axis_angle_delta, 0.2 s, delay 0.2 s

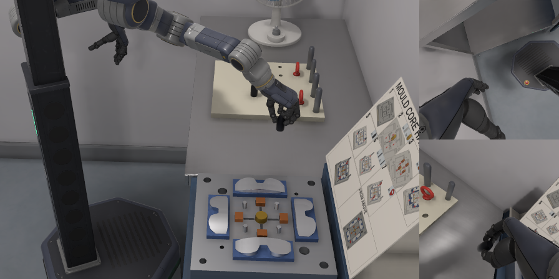R 469 -377 117, 0 0 -100, 88 -48 0, 15, tips 15 30 124, 25 61 126, 6 61 125, -10 42 56, -22 42 51. L 116 258 63, -67 14 -73, -75 -9 66, 96, tips 15 12 123, 21 -106 124, 4 -106 125, -13 -107 122, -28 -104 102. Base. Camera -244 -1524 1087, 31 72 -62, 92 -39 1

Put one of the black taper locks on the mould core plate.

right position: -3.5 -9.5 1.2; rotation: -0.03 0.01 -1.00 10.0; gripper: 0.1; thumb: 0.3 1.9 -0.6; index: -0.3 -1.2 -0.4; middle: 0.1 -0.6 -0.3; ring: 0.0 0.0 0.0; little: 0.0 0.0 0.0
left position: 0.0 0.0 0.0; rotation: 0.78 -0.61 -0.16 0.1
base: 0.0 0.0 0.0
